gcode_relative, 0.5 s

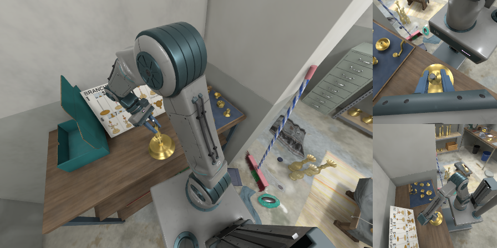R 368 101 200, -40 -40 -82, -70 71 0, 25. Base. Head -25 52. Camera -8 118 678, 56 -26 -79, -42 -91 0

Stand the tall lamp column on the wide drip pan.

G91 G1 X0.0 Y0.1 Z-55.6 A0.0 B0.0 C0.0 S0.5
